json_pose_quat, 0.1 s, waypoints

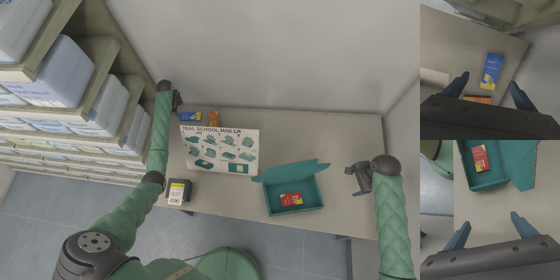R 757 -316 216, -11 19 -98, 80 61 3, 88. L 789 645 122, 3 -7 -100, 91 41 0, 88. Base. Camera 324 -118 1325, 27 36 -89, 50 -84 -19
{"right": {"position": [0.757, -0.316, 0.216], "rotation": [0.091, -0.440, -0.891, -0.061], "gripper": 0.088}, "left": {"position": [0.789, 0.645, 0.122], "rotation": [0.031, 0.541, 0.840, -0.021], "gripper": 0.088}, "base": [0.000, 0.000, 0.000]}

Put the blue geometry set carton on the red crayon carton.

{"right": {"position": [0.758, -0.317, 0.215]}, "left": {"position": [0.803, 0.642, 0.082], "gripper": 0.084}}
